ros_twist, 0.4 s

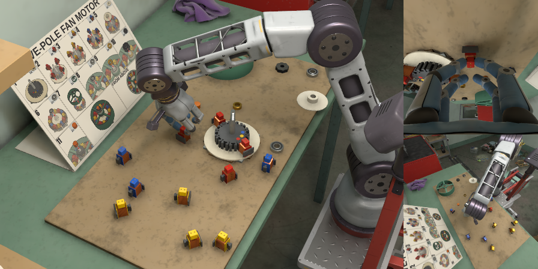R 772 148 67, -6 -40 -91, 99 -14 0, 12, tips 18 -14 147, 18 15 147, -18 11 146, -18 -13 146. Base. Camera 240 1013 1005, 35 -63 -70, -88 -48 -1

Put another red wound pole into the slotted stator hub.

twist: {linear: {x: -0.021, y: 0.000, z: 0.046}, angular: {x: 0.00, y: 0.00, z: -0.09}}
gripper: {position: 0.000}
thumb: {thumb_x: 0.000, thumb_y: 0.030, thumb_z: -0.008}
index: {index_x: 0.000, index_y: -0.042, index_z: -0.017}
middle: {middle_x: 0.000, middle_y: -0.031, middle_z: -0.015}
ring: {ring_x: 0.000, ring_y: 0.028, ring_z: -0.015}
cmd_vel: {linear: {x: 0.000, y: 0.000}, angular: {z: 0.000}}
